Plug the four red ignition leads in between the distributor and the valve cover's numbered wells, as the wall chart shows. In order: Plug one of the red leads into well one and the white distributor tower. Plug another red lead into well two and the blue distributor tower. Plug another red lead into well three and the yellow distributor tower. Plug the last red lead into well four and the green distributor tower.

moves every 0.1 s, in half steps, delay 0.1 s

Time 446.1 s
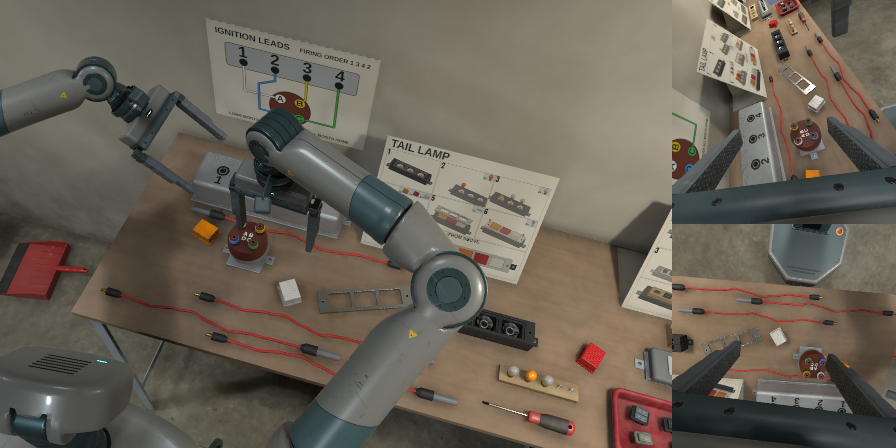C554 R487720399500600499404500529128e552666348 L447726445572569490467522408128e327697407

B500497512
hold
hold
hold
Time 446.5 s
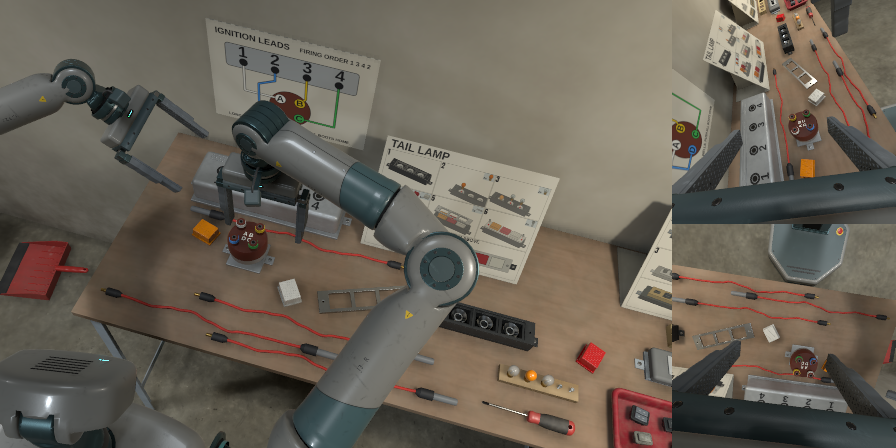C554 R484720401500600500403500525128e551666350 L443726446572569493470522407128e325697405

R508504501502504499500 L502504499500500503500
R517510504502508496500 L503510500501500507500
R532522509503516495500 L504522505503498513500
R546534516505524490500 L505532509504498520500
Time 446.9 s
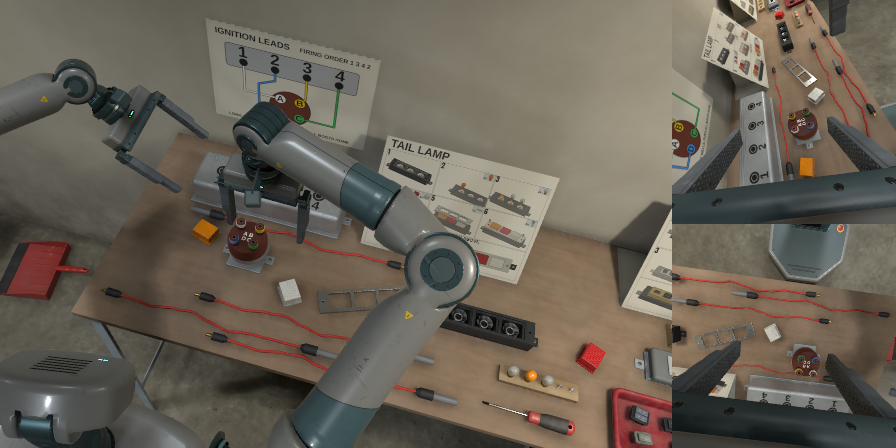C554 R486722402502600500404502529128e552666350 L443727446570571493469521407128e326696405

R562546523508532488500 L505544512505496527500
R575554528511538485500 L507552515505496533500
R583560531510542484500e520516493 L506558516507494536500
R584562530511544482500 L506558516507496536500
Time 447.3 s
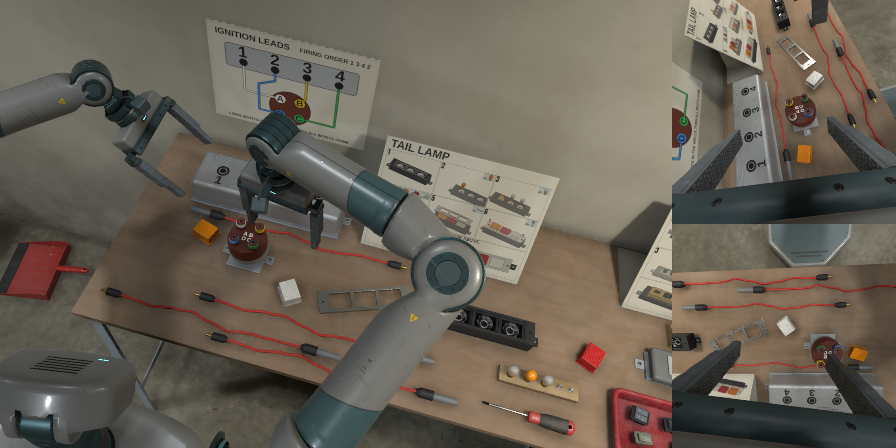C554 R497730406510599504412507547128e555669349 L444736449558582496468518407128e333693407

R584562533511544482500 L504558517509496537500
R583560531511544482460 L503560519506496537460e575470517
R583562531511544482460 L504558517507496539460e580470515
R584562530511544482460 L504558517506494537460
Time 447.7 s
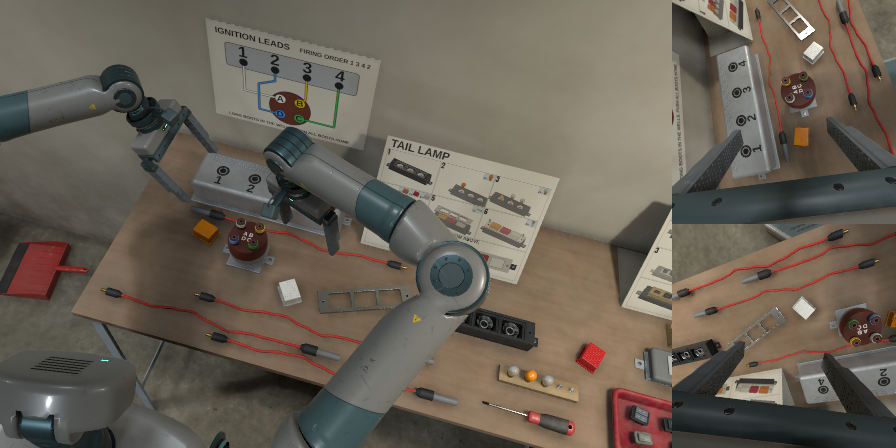C554 R511741412520598505428511568088e558671349 L445746452540592500467514407095e344688410

R584562530511544482460 L504556517507494539460
R584560530511544482461 L503556519506494537460
R582560530511544482500 L503556519509496537474
R583560528511544482500e497526524 L502556517507496536500
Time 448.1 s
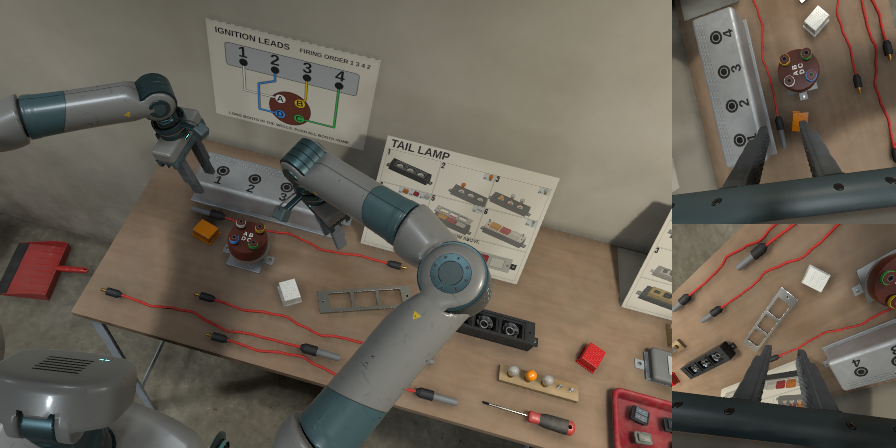C554 R525751417531595504449513585037e559675351 L446755455519598504467510406030e357685412

R583560528511544482500 L502556517507496536500
R583560528511544482500 L502554517506496537500
R580562528511544482500 L502554517507496539500
R580560528510544481500 L503552519509496537500
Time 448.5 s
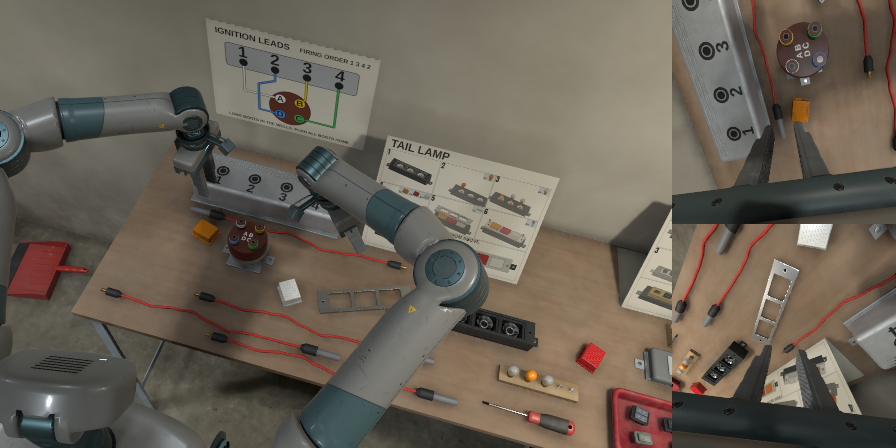C554 R538762422541591500473512596037e559680354 L446765458498600507467506406030e372686414

R580560528511544480500 L503552519509496537500
R580558528511542480500 L502552517507496536500
R579560527511542482500 L502552517506496537500
R579560527511542482500 L502552517507496536500
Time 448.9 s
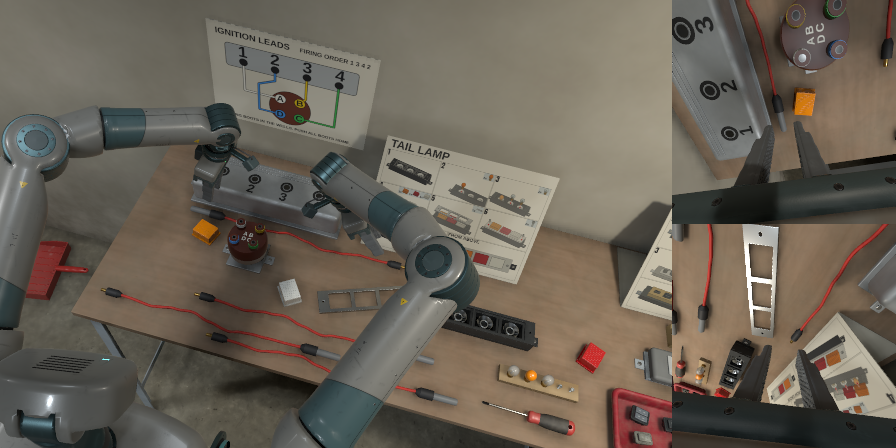C554 R551772427549587494499508600037e557687360 L447774462478597511468503405030e388689415

R573564524510540484500e490570538 L503556516508496533500
R564568521511536485500e493580538 L503560513508496530500
R548568516508528488500e494576532 L501562510505496524500
R533564511506518492500e491558526 L500560506504498517500
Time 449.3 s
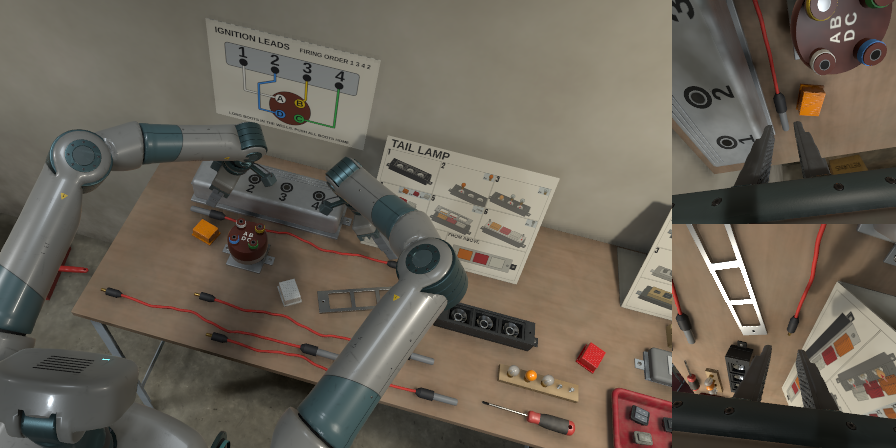C554 R563783431554583487521502598037e556698365 L447784464460591513470500404030e403697414

R517552504503510495500e491546521 L498550501
R506538500e492532515 L496538498
R502520499 L496520498
R499508498
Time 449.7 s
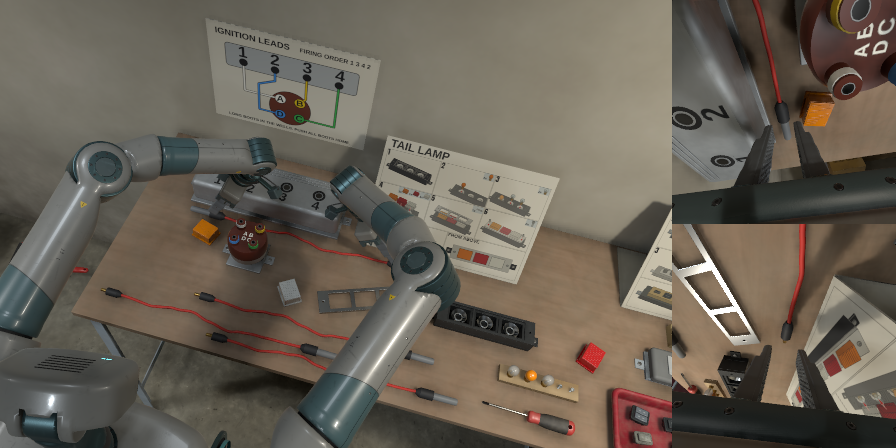C554 R565791432555582485525500597037e555703367 L447791465457589513471500404030e407702414

L499502498500500500500
hold
hold
hold
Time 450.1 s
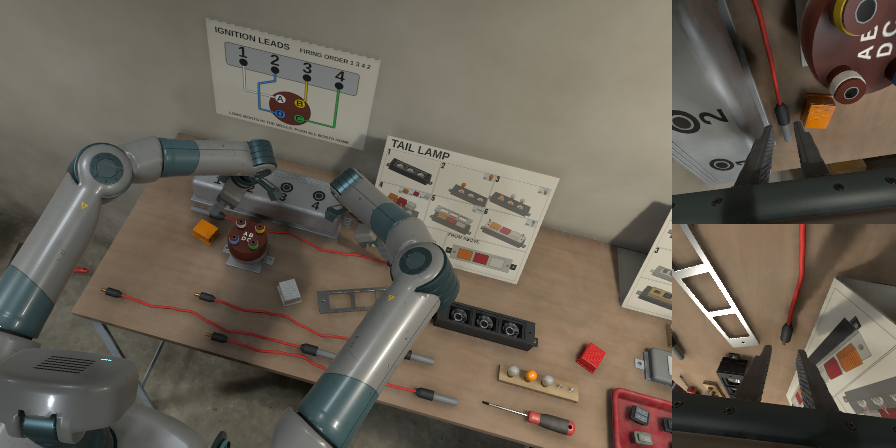C554 R565791432555582486525500597037e555704367 L448791465456589513471500404030e407703414

hold
hold
R496494498 L494498500
R495494497
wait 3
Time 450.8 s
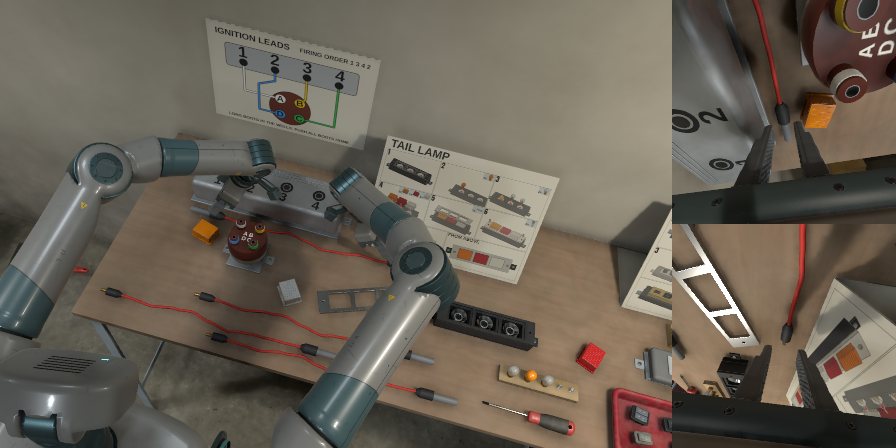C554 R565791432555582486525500597037e555703367 L447791465456589513471500404030e407703415

R499508498 L496508498500498500500
R500522500500502500500 L497520497500496500500
R500540500 L497536497
R498550501502502499500 L499546498500496500500e507552508
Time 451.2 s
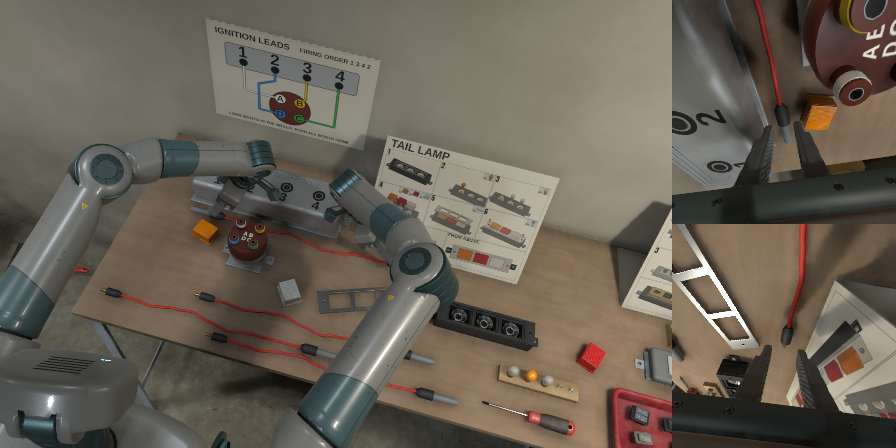C554 R565794432555582485526500597037e555705368 L447794465456589513472500404030e407705415

R497550500 L499548498
R497542500e496542511 L497542497
R497526500e501540507 L496528498
R499512498500500500500e504534502
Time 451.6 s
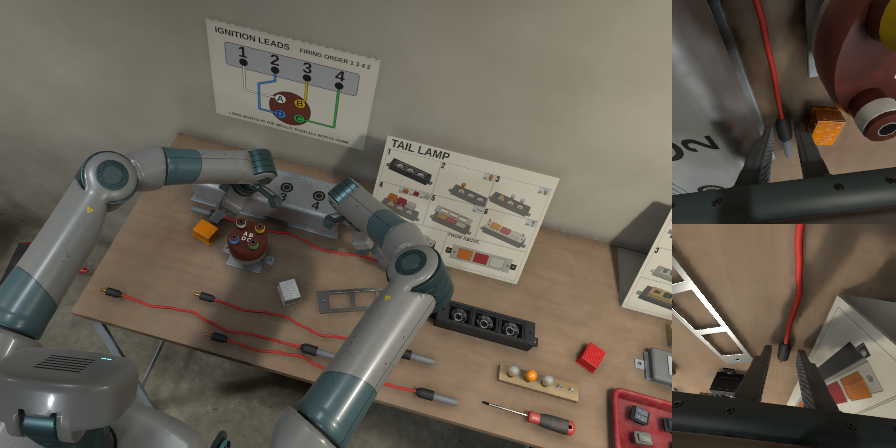C554 R565802433556582485526500597037e555711369 L447802465456589512473500404030e408711416

hold
hold
R497498497
R497498497500500500463 L497498500502500499470
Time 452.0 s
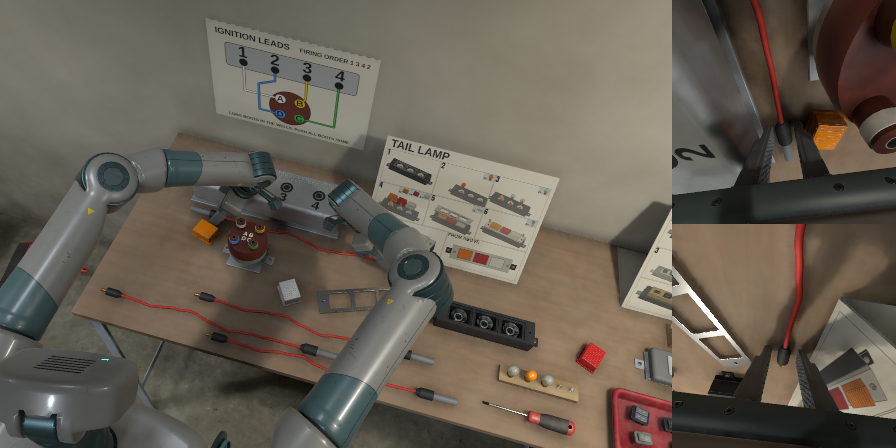C554 R565802433556582485526500597037e556713369 L447802465456589512473500404030e408712416

hold
L499498498
hold
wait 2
R497484500 L499486498
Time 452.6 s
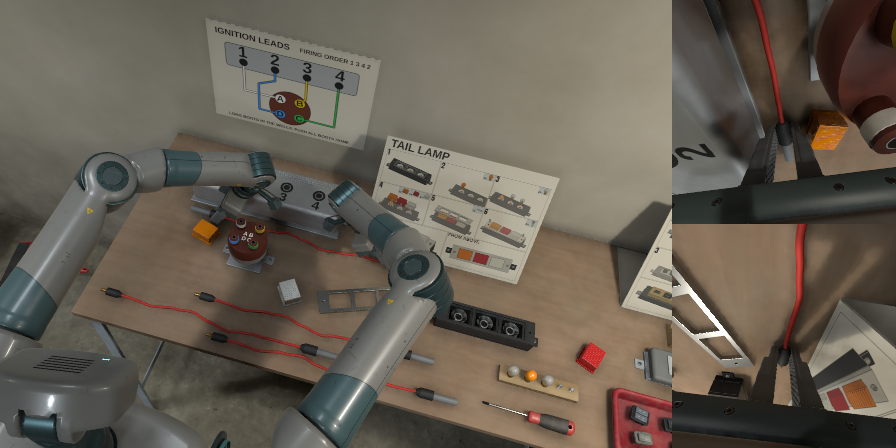C554 R565802432555582485526500597017e556713369 L447802465456589513473501404021e407711416

R497470500 L499472498
R493448501501500502500 L500448497499500498500
R487430501502500506500 L499430496498498494500
R474422504503500513500 L502418496498496486500
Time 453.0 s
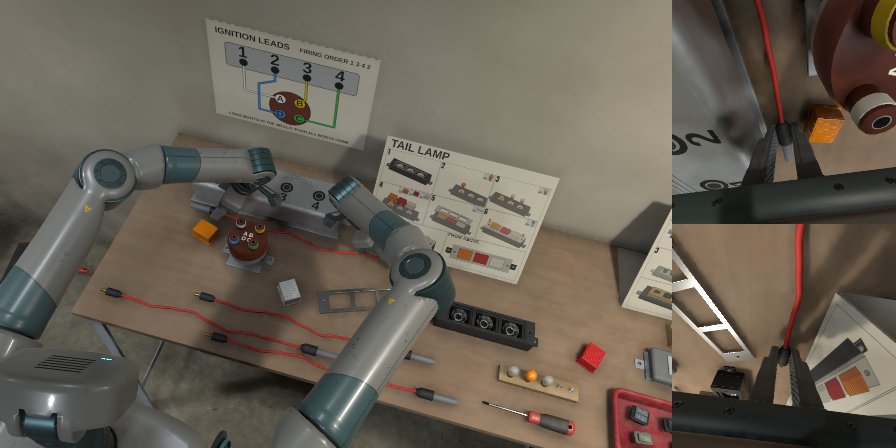C554 R565796433555583486526500597017e557709368 L447796465457589512473500404021e406708416

R461422507504500520500 L500416497497496479500
R445436510508500530500 L500428497497494469500
R435450514510500536500 L499440498496494461500
R428462518511500543500 L500450497495492454500
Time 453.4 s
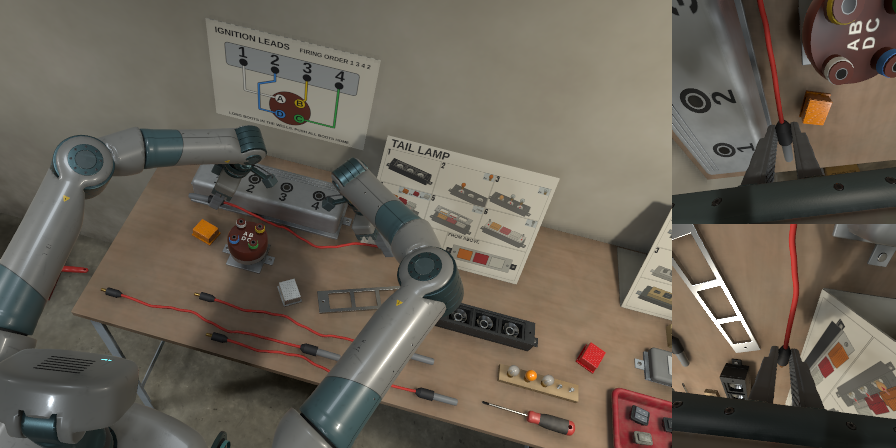C554 R557785434542590489526500597017e559703365 L448784465471595510476503403021e395699417

R424468519514500546500 L502452499495492451500
R422468520514500549500 L502452499495490451500
R421468519514500549500 L502452499495490451500
R418466518514500549500 L502452499495492451500e398502501
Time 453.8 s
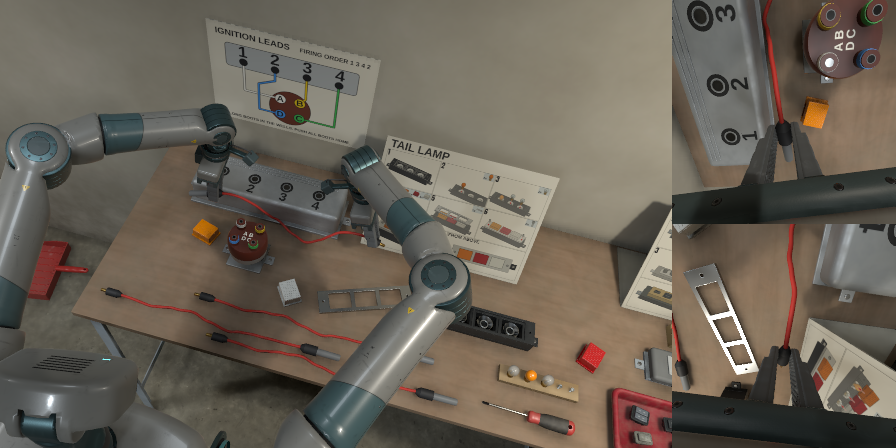C554 R545780438517598495526500597017e563703361 L448776465496600507482506402021e378696418

R415464515512500548500 L501454502494492450500e398510499
R408462513514500546500 L501456507494492450500
R400460510514500546500 L499460511494492450500
R393458508514500546500 L500462516495492451500
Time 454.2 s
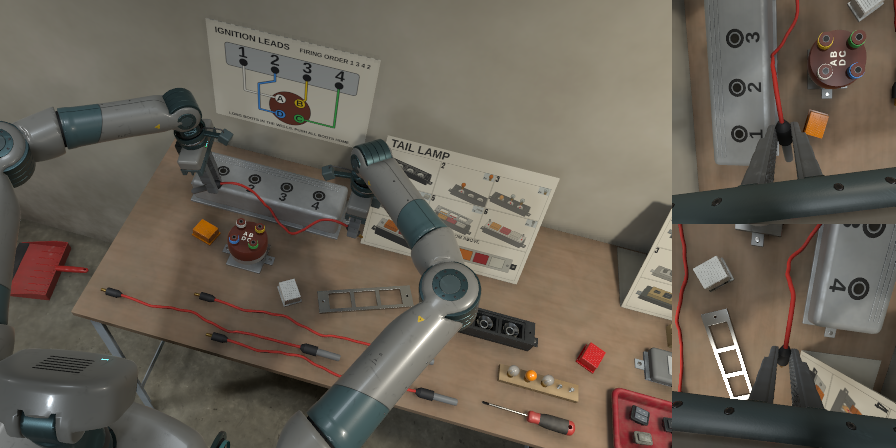C554 R531775440491600503526500597017e566705358 L449770466523597504489507401021e361698417

R386454506512500548500e512520492 L501464520496492450500
R383454506512500548500e510522494 L501462523496490450500
R382454505514500549500e510526496 L500464524496490450500
R379458504514500549500e510534496 L499466530496490450500
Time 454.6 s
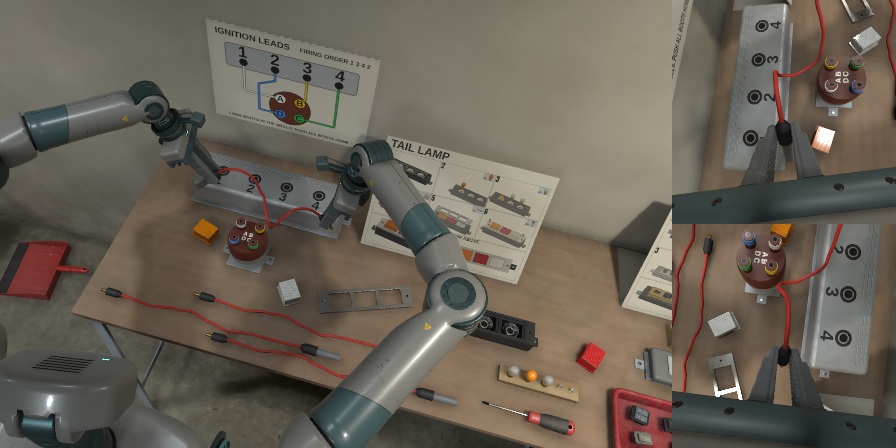C554 R512768442466594509526500597017e569708357 L449764470549587504496507400021e347705416

R379464504514500549500 L499472535495492451500
R379476504512500548500 L500478543494492450500
R379484504512500548500 L501484550494492450500
R378492506514500549500 L498488555496492450500
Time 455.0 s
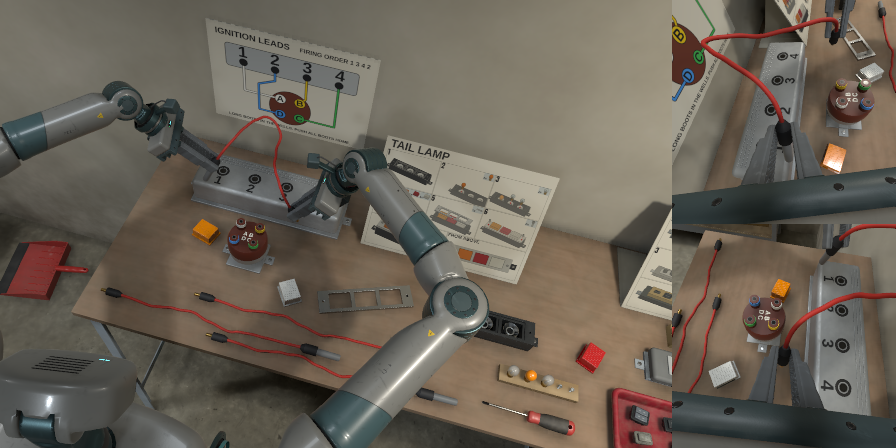C554 R492763443443580516526500596017e570715356 L449760477570571504502504400021e339716415

R381494506514500546500 L497492558498492452500
R390502505514500544500 L499496554499492456500
R400506504512500538500e488570513 L504504544497492463500
R420516503508500527500e483558517 L508512533498494473500
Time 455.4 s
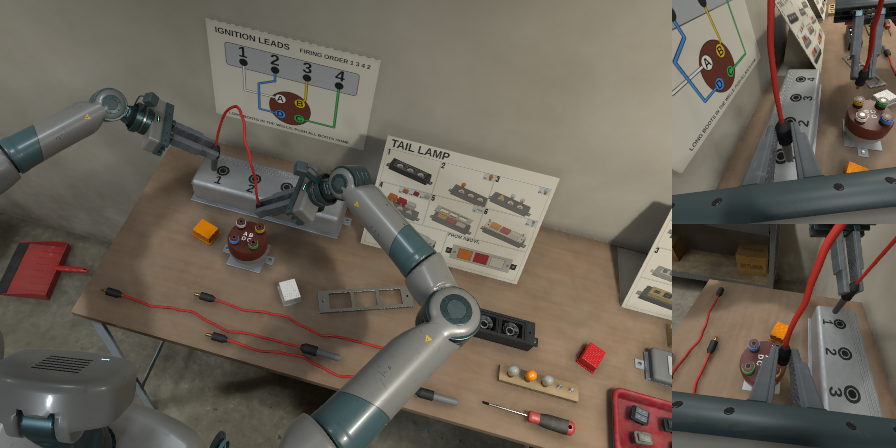C554 R474763444425563521526500596017e570727358 L449760486586551507507501400021e337729415

R442520503506500519500e485546513 L513518521499496480500
R462520502e486532512 L512520511
R479516500e489522509 L511516504
Re492512507 L507508499
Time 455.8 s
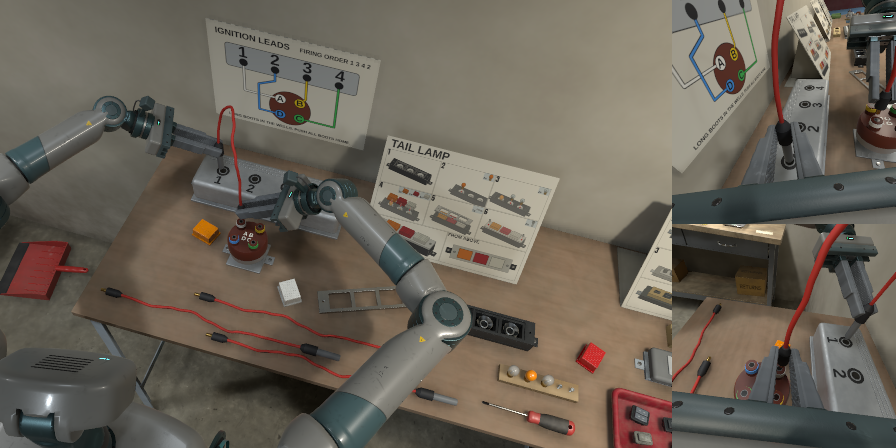C554 R466767445420556522526500596017e568732359 L450763489590543508509500400021e339735415

hold
hold
hold
hold
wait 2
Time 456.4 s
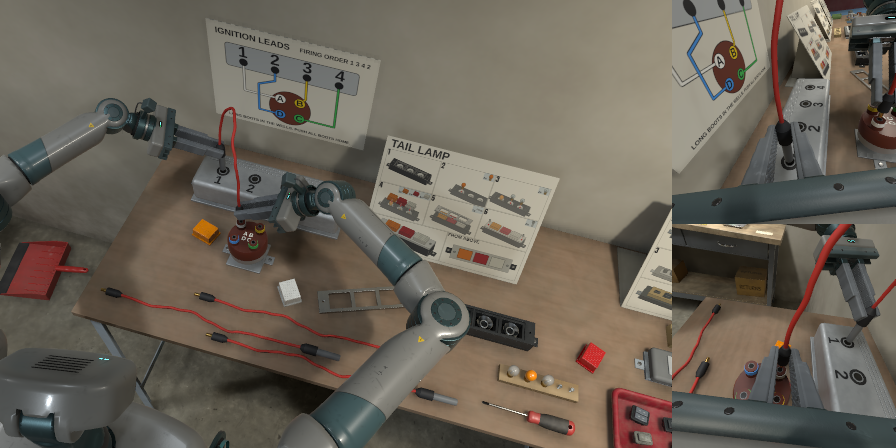C554 R465768445420556522526500596017e568733359 L451764489590543508509500400021e339736415

R502500499 L503496497
R503500497
L503496497
hold
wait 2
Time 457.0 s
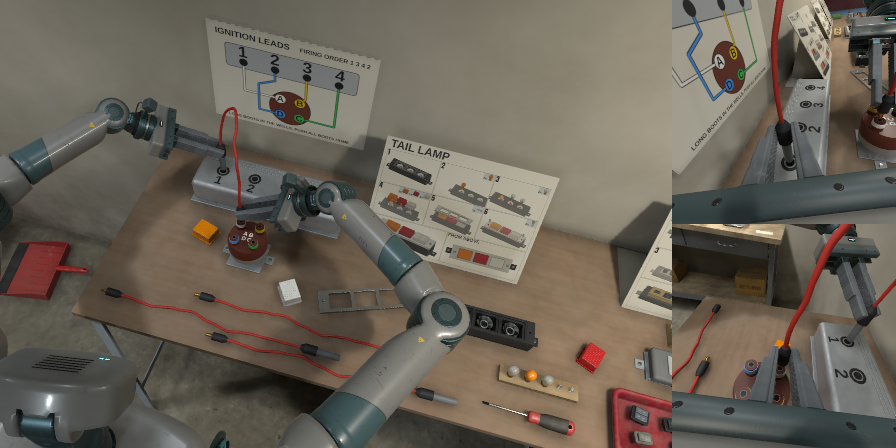C554 R466768445420556522526500596017e568733359 L451763489590543508509500400021e339736415

R500500497 L499500496
R499502496 L499502496
R499506496 L499508496
R499510496 L499510496
R499512496 L499512496
R500514497 L500512497
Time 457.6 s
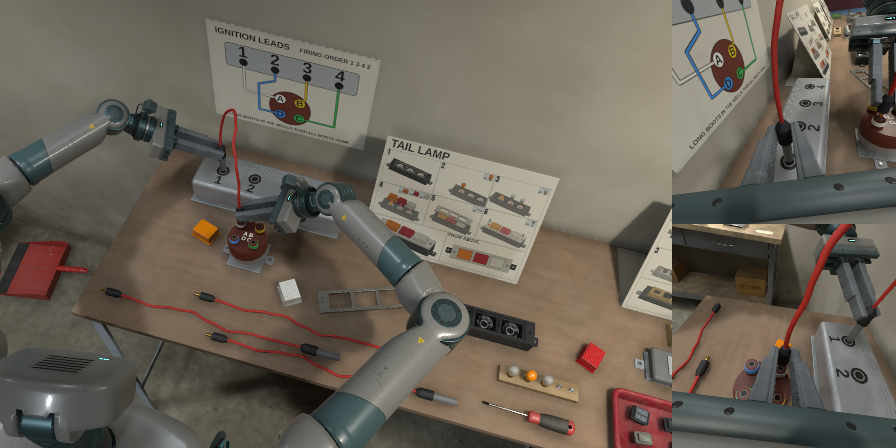C554 R466769444420556522526500596017e568734359 L451765489590543508509500400021e339737415

R500510497 L500510497
R500508497 L500506497
L500504497
hold
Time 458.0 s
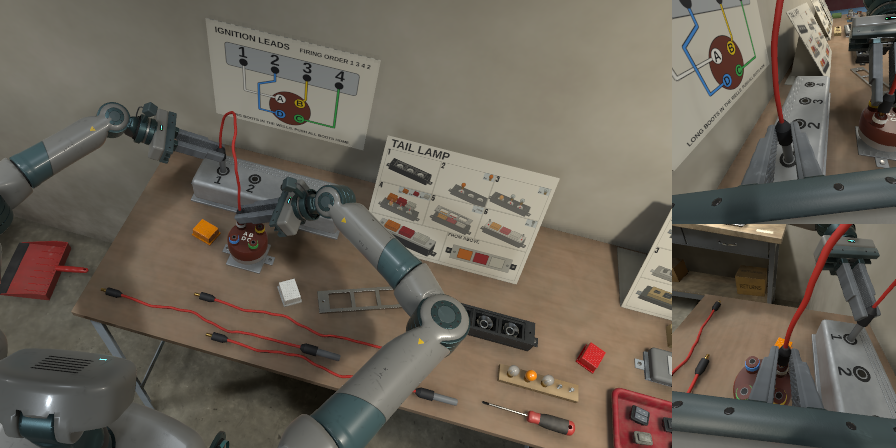C554 R466771444420556522526500596017e568735359 L451766489590543508509500400021e339738415

hold
L500498497
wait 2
R499504498 L500506497
R499508498 L500516497
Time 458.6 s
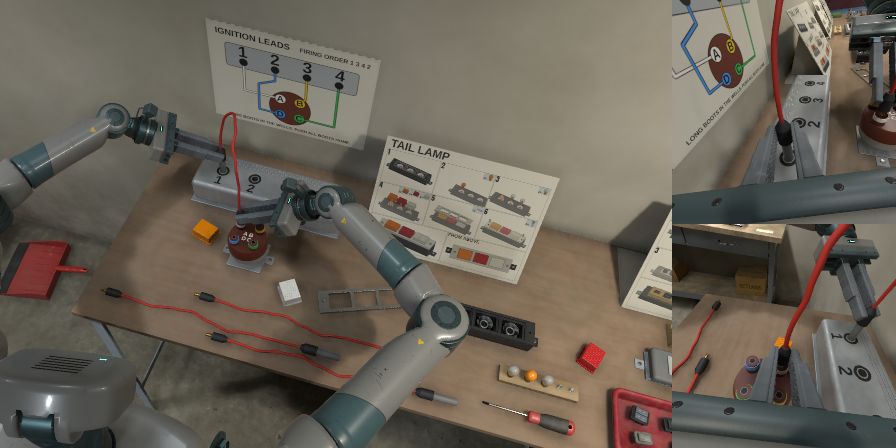C554 R466771444420556522526500596017e568735359 L451767489590544508509500400021e339738415

R499512498 L500532497
R499518498 L500544497
R499520498 L500550497
R499522498 L500554497
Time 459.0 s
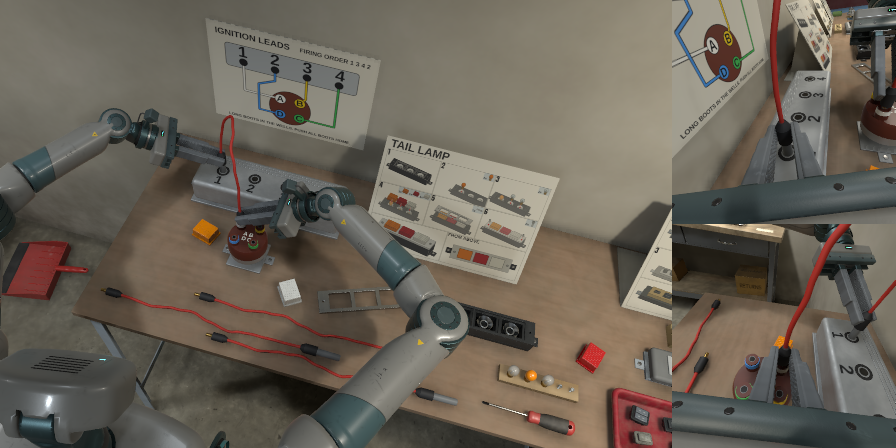C554 R466772444420556522526499596017e568736359 L451773489590543508509500400021e340741414

R499528498 L502558499
R499532498 L502568499
R498538501 L502564499
R499534498 L500552497
